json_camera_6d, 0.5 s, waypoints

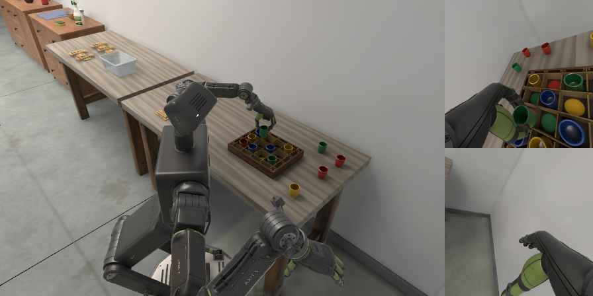R 221 310 771, 0 79 62, 100 -3 4, 96, tips 15 -12 123, 21 106 124, 4 106 125, -13 107 122, -28 104 102. L 213 -103 1554, 1 78 62, -100 -2 3, 37, tips 15 -17 124, 24 -70 125, 7 -70 126, -10 -42 57, -21 -41 53. Base. Camera 1012, 0 -79 -62
{"right": {"position": [0.221, 0.310, 0.771], "rotation": [-0.047, -0.616, 0.786, 0.999, -0.031, 0.035], "gripper": 0.096, "thumb": [0.015, -0.012, 0.123], "index": [0.021, 0.106, 0.124], "middle": [0.004, 0.106, 0.125], "ring": [-0.013, 0.107, 0.122], "little": [-0.028, 0.104, 0.102]}, "left": {"position": [0.213, -0.103, 1.554], "rotation": [-0.035, 0.622, -0.782, -0.999, -0.017, 0.032], "gripper": 0.037, "thumb": [0.015, -0.017, 0.124], "index": [0.024, -0.070, 0.125], "middle": [0.007, -0.070, 0.126], "ring": [-0.010, -0.042, 0.057], "little": [-0.021, -0.041, 0.053]}, "base": [0.000, 0.000, 0.000]}

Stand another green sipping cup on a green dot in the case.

{"right": {"position": [0.221, 0.309, 0.772], "rotation": [-0.047, -0.616, 0.786, 0.999, -0.032, 0.035], "gripper": 0.096, "thumb": [0.015, -0.012, 0.123], "index": [0.021, 0.106, 0.124], "middle": [0.004, 0.106, 0.125], "ring": [-0.013, 0.107, 0.122], "little": [-0.028, 0.104, 0.102]}, "left": {"position": [0.195, -0.078, 1.555], "rotation": [-0.039, 0.611, -0.791, -0.999, -0.023, 0.031], "gripper": 0.023, "thumb": [0.016, -0.025, 0.123], "index": [0.024, -0.067, 0.125], "middle": [0.006, -0.066, 0.125], "ring": [-0.010, -0.042, 0.057], "little": [-0.021, -0.041, 0.053]}, "base": [0.000, 0.000, 0.000]}
